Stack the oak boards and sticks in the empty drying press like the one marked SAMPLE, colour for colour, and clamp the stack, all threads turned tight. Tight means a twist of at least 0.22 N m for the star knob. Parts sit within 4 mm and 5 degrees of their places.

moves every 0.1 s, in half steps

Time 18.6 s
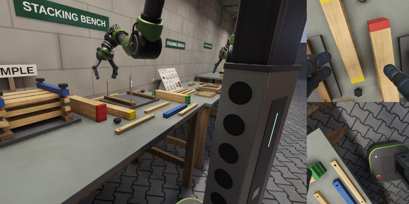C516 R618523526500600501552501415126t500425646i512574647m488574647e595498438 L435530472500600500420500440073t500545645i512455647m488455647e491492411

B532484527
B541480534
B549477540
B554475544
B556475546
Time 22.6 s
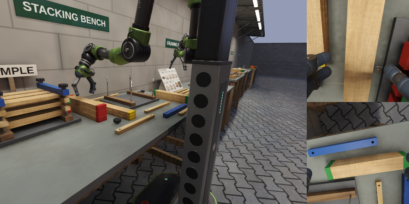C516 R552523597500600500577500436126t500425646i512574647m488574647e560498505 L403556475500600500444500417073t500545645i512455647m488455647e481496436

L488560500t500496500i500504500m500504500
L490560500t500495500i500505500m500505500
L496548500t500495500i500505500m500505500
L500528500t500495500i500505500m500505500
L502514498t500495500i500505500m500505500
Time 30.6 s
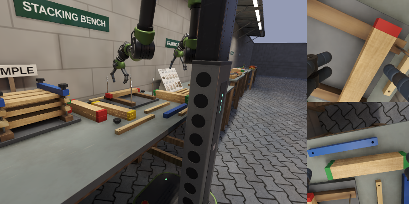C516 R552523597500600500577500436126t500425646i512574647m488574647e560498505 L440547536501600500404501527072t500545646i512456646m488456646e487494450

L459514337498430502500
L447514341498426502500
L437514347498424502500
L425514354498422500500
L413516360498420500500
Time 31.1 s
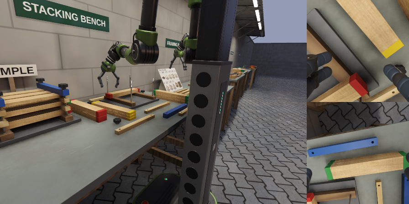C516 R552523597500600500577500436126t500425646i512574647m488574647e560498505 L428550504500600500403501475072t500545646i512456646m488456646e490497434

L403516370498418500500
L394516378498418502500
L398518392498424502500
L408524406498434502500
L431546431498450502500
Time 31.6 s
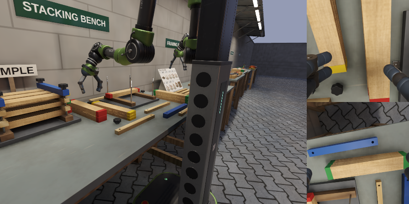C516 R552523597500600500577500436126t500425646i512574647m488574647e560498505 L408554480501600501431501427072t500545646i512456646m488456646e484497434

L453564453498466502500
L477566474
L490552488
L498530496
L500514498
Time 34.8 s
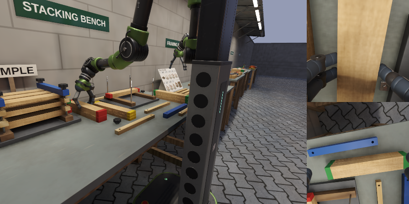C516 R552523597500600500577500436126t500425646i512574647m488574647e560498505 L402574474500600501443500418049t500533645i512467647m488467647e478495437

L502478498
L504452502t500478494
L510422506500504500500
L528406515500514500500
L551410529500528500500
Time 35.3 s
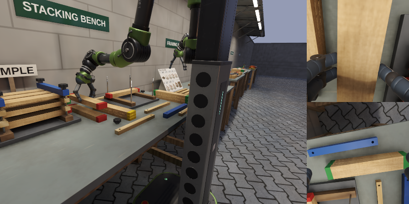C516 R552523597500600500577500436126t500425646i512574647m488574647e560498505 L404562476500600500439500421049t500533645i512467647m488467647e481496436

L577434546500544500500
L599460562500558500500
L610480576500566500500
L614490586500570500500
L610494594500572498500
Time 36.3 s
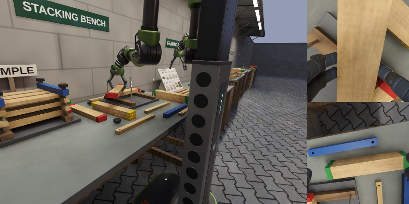C516 R552523597500600500577500436126t500425646i512574647m488574647e560498505 L445555514500600500400500503049t500533645i512467647m488467647e494498432

L571494633502568498500
L565492637502568500500
L557494637502564500500
L549498629502560500500
L540514609502548498500
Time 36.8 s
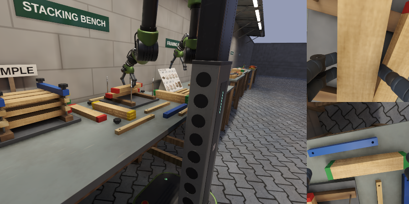C516 R552523597500600500577500436126t500425646i512574647m488574647e560498505 L457555542500600499412501548049t500533645i512467647m488467647e492495448

L528538579502536498500
L517554546502522498500
L508554522
L500538506
L498518500
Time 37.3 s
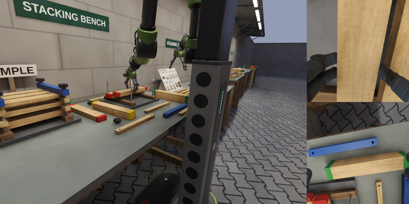C516 R552523597500600500577500436126t500425646i512574647m488574647e560498505 L460565551501600499420501559049t500533645i512467647m488467647e491491457

hold
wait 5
L500496496
hold
L500496496
hold
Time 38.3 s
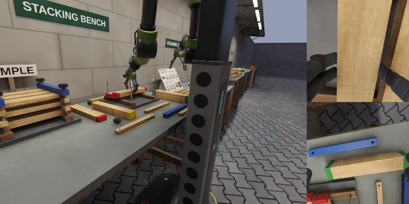C516 R552523597500600500577500436126t500425646i512574647m488574647e560498505 L460565551501600500419501559049t500533645i512467647m488467647e491491457

hold
L500506498
L498516498
L498522498
L498524498500502502500t500484497i500514497m500514497
L500516498t500494499i500505499m500505499
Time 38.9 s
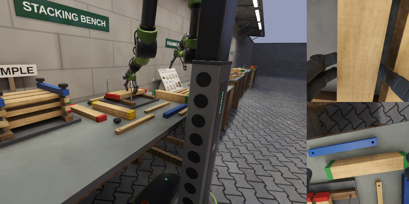C516 R552523597500600500577500436126t500425646i512574647m488574647e560498505 L459569551501600500420501559049t500533645i512467647m488467647e490491458

Lt500501500i500499500m500499500
L502500496500500500500t500502500i500498500m500498500
L502500496t500502500i500497500m500497500
hold
hold
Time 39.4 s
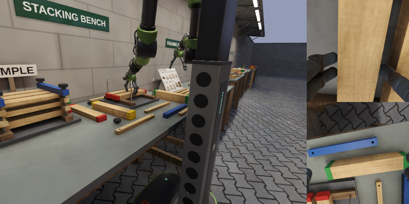C516 R552523597500600500577500436126t500425646i512574647m488574647e560498505 L459570551501600499420501560056t500537645i512464647m488464647e490491459

L500496496504500504500
L500494496508500510500
L500492496514500518500
L500490498518500522500
L500492498516500518500t500501500
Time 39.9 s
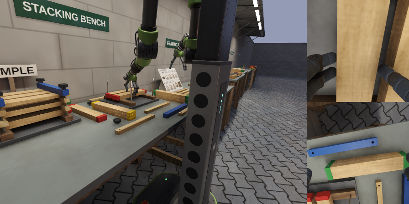C516 R552523597500600500577500436126t500425646i512574647m488574647e560498505 L459569551492600505420491559056t500537645i512463647m488463647e492492455

L498494500510500512500
L498496500
Li500501500
Lm500501500
hold
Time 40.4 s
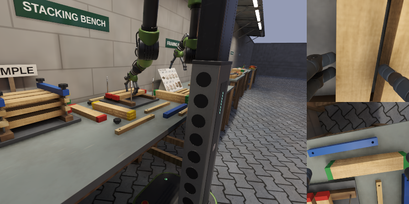C516 R552523597500600500577500436126t500425646i512574647m488574647e560498505 L459568551487599509421484559058t500537645i512463647m488463647e493493453

Li500502500
Lm500502500
L500492498i500501500m500501500
L500480498
L500460496t500508501i500492500m500492500
L496438492500496500500i500491500
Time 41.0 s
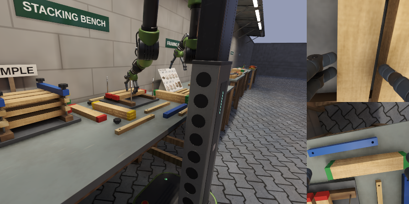C516 R552523597500600500577500436126t500425646i512574647m488574647e560498505 L459566551487599510421484559060t500539645i512462647m488462647e493493452

L488432478500488500500t500506500
L475442459500478498500i500497500
L455464435498464498500
L436486411498450496500t500501500
L422500392496438494500
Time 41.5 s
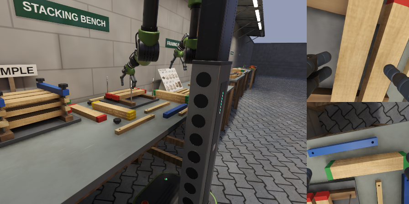C516 R552523597500600500577500436126t500425646i512574647m488574647e560498505 L454556544487599507413485547073t500545645i512455647m488456647e493495446

L414506380498430494500
L411508376498426494500
L409510372498426494500
L409510374498426492500
L409510372500426492500
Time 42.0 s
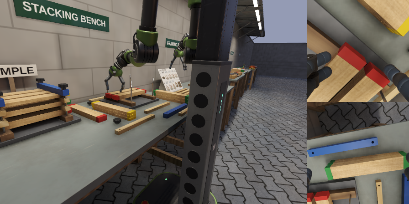C516 R552523597500600500577500436126t500425646i512574647m488574647e560498505 L434558517491600500401491494073t500546646i512455647m488456647e491497439

L409510372500426494500
L409510372502426494500
L409510374502426494500
L409510374502426494500
L414512380502432496500
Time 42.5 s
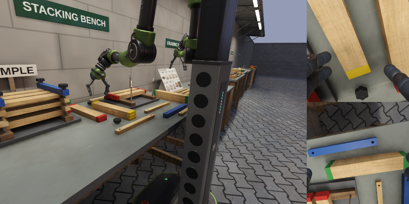C516 R552523597500600500577500436126t500425646i512574647m488574647e560498505 L415560490497600499418497443073t500546646i512455647m488456647e487497435

L424516392502440496500
L442532415502452498500
L459552441502466498500
L477562466500480500500
L490556484
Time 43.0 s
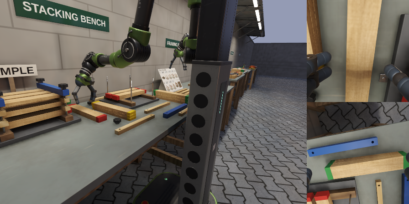C516 R552523597500600500577500436126t500425646i512574647m488574647e560498505 L403568474500600500441500419073t500546646i512455647m488456647e480496436

L498540494
hold
hold
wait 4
L502500500
hold
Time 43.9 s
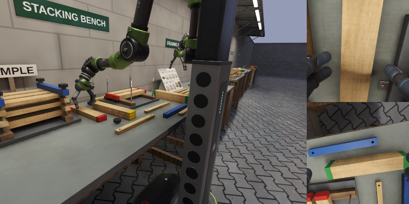C516 R552523597500600500577500436126t500425646i512574647m488574647e560498505 L402573473500600500442500419073t500546646i512455647m488456647e479495437

hold
hold
L500506500
L500516500
L500530500
L502538500502500500500t500496500i500504500m500504500
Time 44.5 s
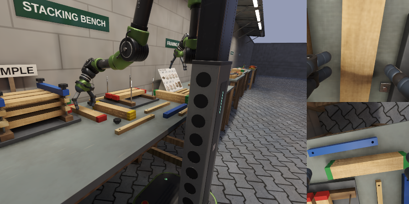C516 R552523597500600500577500436126t500425646i512574647m488574647e560498505 L402576474500600500442500419073t500546646i512455647m488456647e478495437

L502538498t500495500m500505500
L502530498t500495500i500504500
Lt500495500i500505500m500505500
Lt500495500i500505500m500505500
Lt500495500i500505500m500505500
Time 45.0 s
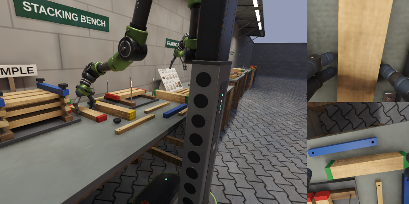C516 R552523597500600500577500436126t500425646i512574647m488574647e560498505 L402581473500600500442500419060t500539646i512461647m488462647e477495438

Lt500495500i500505500m500505500
Lt500495500i500505500m500505500
Lt500500499i500505500m500505500
Lt500501500i500501500m500500499
Lt500491499i500506499m500506499
Lt500481496i500511497m500512497
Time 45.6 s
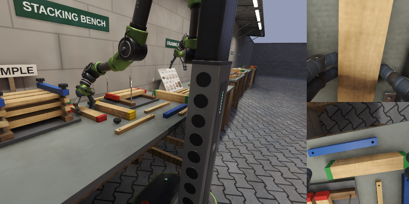C516 R552523597500600500577500436126t500425646i512574647m488574647e560498505 L402581474500600501442500419052t500536646i512467647m488467647e477495438

Lt500475493i500517496m500517496
L500492500t500477493m500517496
L500480500i500518496m500518496
L502452500
L504420500
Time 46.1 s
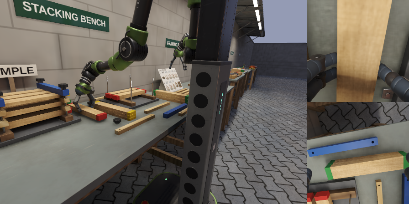C516 R552523597500600500577500436126t500425646i512574647m488574647e560498505 L402577474500600501442500419049t500533645i512467647m488467646e478495438

L508384504500504500500
L516358510500508500500
L528344523500516500500
L541344535500524498500
L559358551500536498500
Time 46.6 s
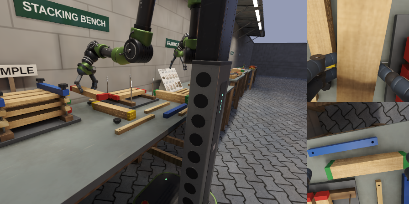C516 R552523597500600500577500436126t500425646i512574647m488574647e560498505 L406551477499600501436500423049t500533645i512467647m488467646e484497434

L577380566500548498500
L592410580500558500500
L602438590500564500500
L608462594500566500500
L610476598500568500500
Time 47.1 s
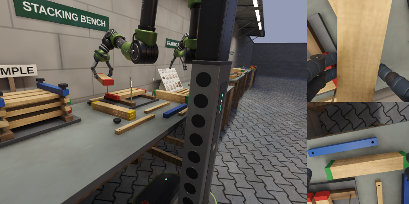C516 R552523597500600500577500436126t500425646i512574647m488574647e560498505 L427533496500600500409500459049t500533645i512467647m488467646e490497433

L610482598500570498500
L610484598502570498500
L610484598502570498500
L610484598502568498500
L612482600502570498500
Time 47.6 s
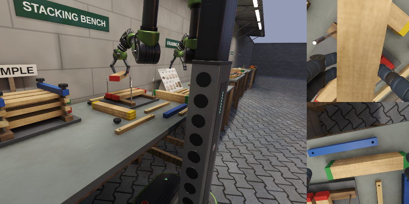C516 R552523597500600500577500436126t500425646i512574647m488574647e560498505 L449530517500600500400500508049t500533645i512467647m488467646e493497436

L612482600502570498500
L608486596502568498500
L602494592502564498500
L588518578502554498500
L569552561502542498500
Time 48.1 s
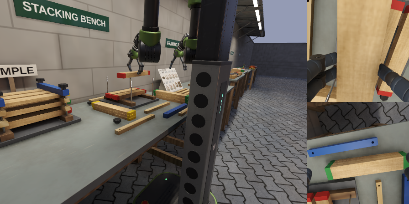C516 R552523597500600500577500436126t500425646i512574647m488574647e560498505 L470530536501600500414501551049t500533645i512467647m488467646e495496444

L545594539502528500500
L524630518
L508644506
L502640498
L500616496
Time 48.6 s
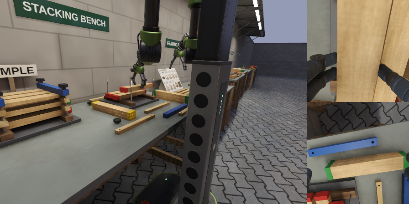C516 R552523597500600500577500436126t500425646i512574647m488574647e560498505 L475554540500600500420501559049t500533645i512467647m488467646e496496444

L500584496
L498550496
hold
hold
L500498498
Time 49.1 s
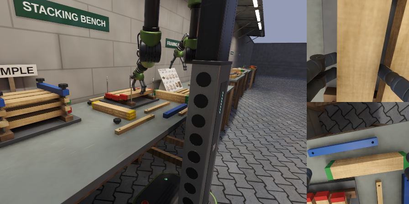C516 R552523597500600500577500436126t500425646i512574647m488574647e560498505 L474565540501600500419500559049t500533645i512467647m488467646e496496444

hold
hold
L500506498498502500500
L498514498498502498500
L498522498
L500524498t500484496i500514497m500514497
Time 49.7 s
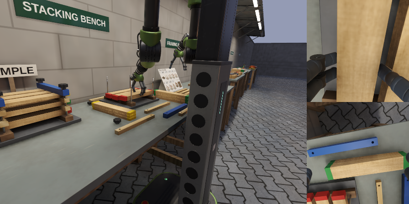C516 R552523597500600500577500436126t500425646i512574647m488574647e560498505 L474568540502600499420502560049t500533645i512467647m488467646e496496445

L500516498t500494499i500505499m500505499
Lt500501500i500499500m500499500
Lt500502500i500498500m500498500
Lt500502500i500498500m500498500
hold
L502500496500500502500t500501500
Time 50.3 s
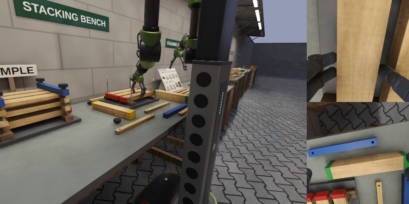C516 R552523597500600500577500436126t500425646i512574647m488574647e560498505 L474570540502600499420502560055t500536645i512464647m488464646e495495446

L502498496504500506500
L502494496508500510500
L500492498514500516500
L500490498518500520500
L498492498514500518500
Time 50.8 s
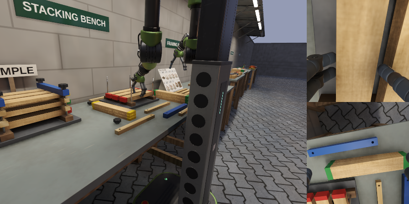C516 R552523597500600500577500436126t500425646i512574647m488574647e560498505 L474569540493600505420491559056t500536645i512463647m488463647e497496442

L498494500510500514500
hold
hold
hold
Lm500501500
hold
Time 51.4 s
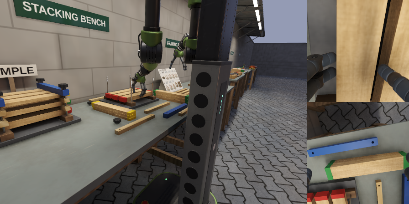C516 R552523597500600500577500436126t500425646i512574647m488574647e560498505 L474568541487599509421484559056t500536645i512463647m488463647e497497441

hold
hold
L500498496
hold
L500498494
hold
hold
Lt500501500
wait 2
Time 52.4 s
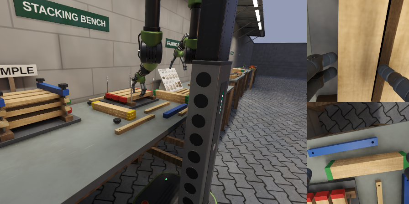C516 R552523597500600500577500436126t500425646i512574647m488574647e560498505 L474568540487599509421484559057t500537645i512463647m488464647e497497440

R490498490500494500500t500508500i500492500m500492500 L500486498
R478500480500486500500t500512500i500488500m500488500 L500470498
R457504459500470500500t500511500i500489500m500489500 L500442496
R435506441500454500500t500510499i500490499m500490499 L500414492500498500500
R412510420500438500500t500511500i500489500m500489500 L494384480500494500500
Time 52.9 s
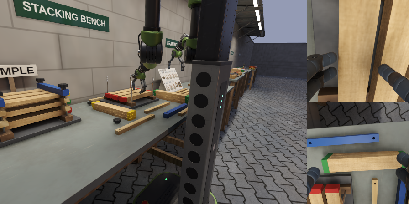C516 R546524592500600500585500448104t500439646i512560647m488560647e560498501 L473561540487599510421484559057t500537645i512463647m488464647e497497439

R396512406500426500500t500511500i500489500m500489500 L489366464500488498500
R390516394500418502500t500512500i500488500m500488500 L475366435498480498500
R390520388500414502500t500511500i500489500m500489500 L466378411498470498500
R394522382500412502500t500511500i500489500m500489500 L452410383496460496500
R400524378500412502500t500511500i500488500m500488500 L445438365496454496500
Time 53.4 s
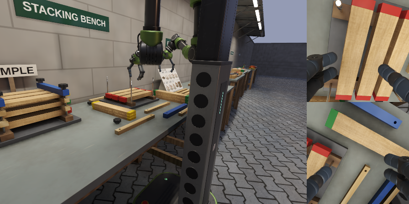C516 R524528571501600501600499503069t500456646i512543647m488543647e567496492 L468535527488599507412486546057t500537645i512463647m488464647e497498430

R407528374498412502500t500512500i500488500m500488500 L441466351496448496500
R415532370498412502500t500503500i500498500m500498500 L439480347498446496500
R421534368498410502500t500514497i500489498m500489498 L439488345498446496500
R429538365498410502500t500502500i500499500m500499500 L439492345498446496500
R437542361498410500500t500513497i500489498m500489498 L439492345498446496500
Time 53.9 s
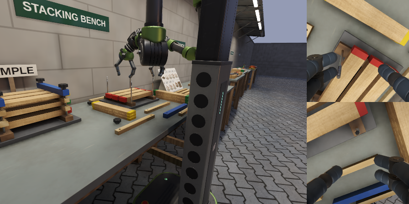C516 R507534547500600501582499557044t500470645i512531646m488531646e579495494 L457530499490599503402489514057t500537645i512463647m488464647e500498412

R445544359498412500500t500499501i500500501m500500501 L437492345498446496500
R453546357498412502500t500498501 L437492345498446496500
R459550355498412502500 L437492345498446496500
R467552351498414502500i500501500m500501500 L439494345498446496500
R473554351498414500500 L439492345498446498500
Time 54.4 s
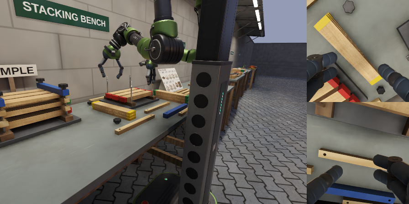C516 R496544514500600501525499597042t500470646i512529647m488529647e583496507 L443528464494600499404494473057t500537645i512463647m488464647e513495402

R483556350498416500500 L437492345500446498500
R489558350498418500500 L437492345500446498500
R495558350498418500500 L437494345500446496500
R499558352498422500500 L439494345500446496500
R501554364496428500500 L439494343500444498500
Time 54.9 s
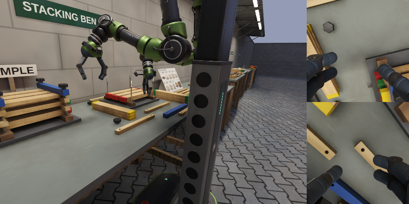C516 R493557484500600502466498594042t500470646i512529647m488529647e572498515 L430526432498600499421498438057t500537645i512463647m488464647e522495413

R502548380496438500500 L439492345500446498500
R502536410498454500500 L443492357500450498500
R501524438498468500500 L451494375500458498500
R503512466 L464496405500468500500
R502504486498492500500 L477496436500478500500
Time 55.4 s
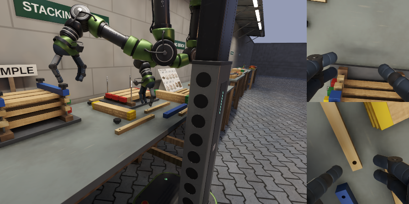C516 R494564465500600501438499578042t500470646i512529647m488529647e561498514 L419525404500600500446500416057t500537645i512463647m488464647e510498423

L489498466
hold
L500498496
L502498498
R502500500
hold
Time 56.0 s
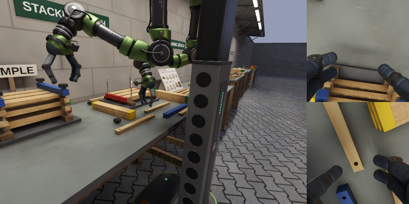C516 R494564465500600500437500578042t500470646i512529647m488529647e561498513 L417525400500600500450500413057t500537645i512463647m488464647e506498423

hold
hold
R504500502 L504498504
hold
hold
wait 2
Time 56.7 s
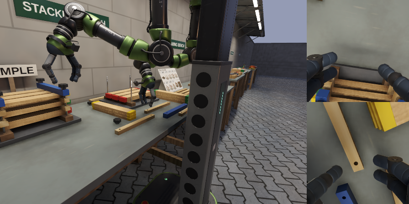C516 R494564465500600500437500578042t500470646i512529647m488529647e561498514 L417525400500600500450500413057t500537645i512463647m488464647e507498423

B501501505
B503506518
L502500500 B505512536
R498500498 B507517551
B509520559
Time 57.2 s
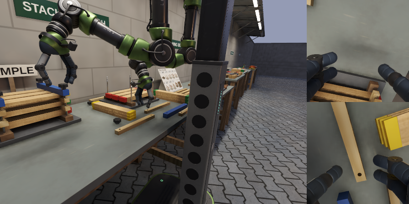C516 R489564456500600500428500570042t500470646i512529647m488529647e552498512 L420524383500600500461500408057t500537645i512463647m488464647e506498417

B509521560
B508518553
B505513540
B503507521
hold
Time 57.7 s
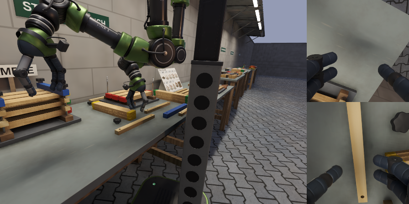C516 R482564442500600500419500558042t500470646i512529647m488529647e535498507 L425525360500600501474501403057t500537645i512463647m488464647e506498406

hold
hold
hold
hold
hold
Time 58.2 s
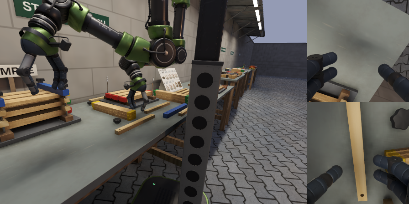C516 R482564444500600500419500559042t500470646i512529647m488529647e535498508 L425525361500600500474500403057t500537645i512463647m488464647e506498406

hold
hold
hold
R502508502
R502522502
